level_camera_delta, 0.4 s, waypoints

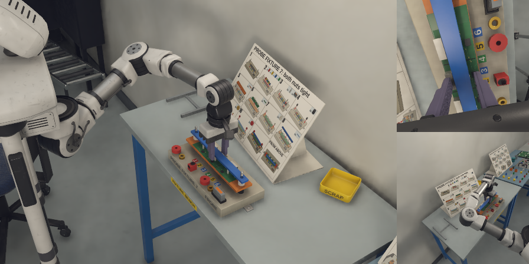R 60 1002 1199, 0 100 0, -85 0 -52, 36. Base. Camera 1097, 0 61 79, 100 0 0

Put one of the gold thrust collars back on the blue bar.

R498485495500501501496
